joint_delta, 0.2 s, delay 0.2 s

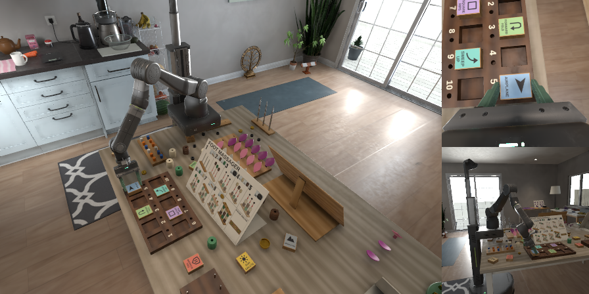R joints 63 64 68 38 41 -91, 373 -536 58, 46 0 -89, 0 -100 0, 67. Torso joints 532. Base. Camera 1301 -629 1042, -63 42 -65, 53 84 3

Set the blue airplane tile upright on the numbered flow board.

R501513495506495492489 B500500500
